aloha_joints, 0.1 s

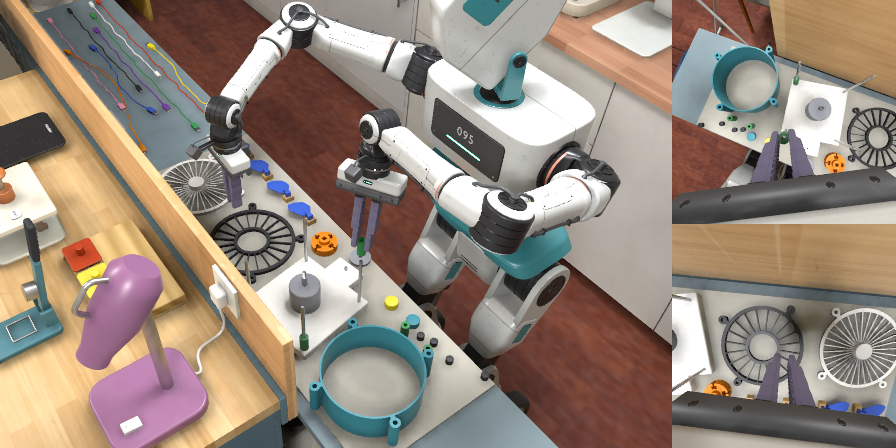R joints 112 53 -122 85 -75 78 -150, 511 -360 117, 0 0 -100, -5 -100 0, 14. L joints 110 9 -90 101 -82 97 -59, 408 4 228, 22 13 -97, 50 -86 0, 17. Torso joints 342. Base. Camera 1010 739 1272, -41 -56 -72, -81 58 1
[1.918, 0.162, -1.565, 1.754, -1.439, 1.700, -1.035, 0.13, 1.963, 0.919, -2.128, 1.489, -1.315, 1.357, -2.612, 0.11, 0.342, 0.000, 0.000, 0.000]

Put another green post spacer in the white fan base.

[1.895, 0.162, -1.585, 1.771, -1.464, 1.680, -1.021, 0.09, 1.963, 0.920, -2.129, 1.490, -1.316, 1.357, -2.611, 0.11, 0.342, 0.000, 0.000, 0.000]
